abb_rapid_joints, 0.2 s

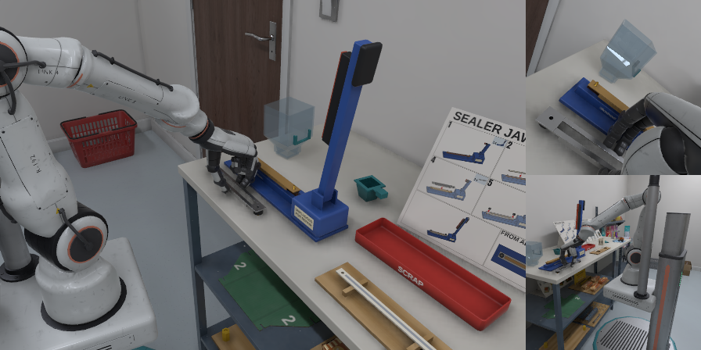R joints -28 -16 140 -45 26 44, 470 177 23, 5 -2 -100, 99 14 5, 27, tips 21 43 176, 33 91 177, 9 92 177, -14 61 79, -31 60 72. Torso joints 354. Base. Camera 98 -782 670, 37 77 -52, 90 -43 1
MoveAbsJ [-28.0,-15.8,139.8,-44.6,26.4,43.7], vmax, fine, tool0;
g_MoveTo 26.8;
Set_thumb [21.1,43.3,176.1];
Set_index [33.2,91.3,177.3];
Set_middle [8.6,91.6,177.1];
Set_ring [-14.2,61.2,79.4];
Set_little [-31.1,59.5,72.1];
Set_torso [354.3];
Set_base [0.0,0.0,0.0];

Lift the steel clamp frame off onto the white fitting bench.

MoveAbsJ [-27.9,-15.9,139.8,-44.7,26.4,43.7], vmax, fine, tool0;
g_MoveTo 12.0;
Set_thumb [21.1,52.3,174.1];
Set_index [33.2,87.3,176.3];
Set_middle [8.6,87.6,176.1];
Set_ring [-14.4,61.6,79.0];
Set_little [-30.5,59.5,72.2];
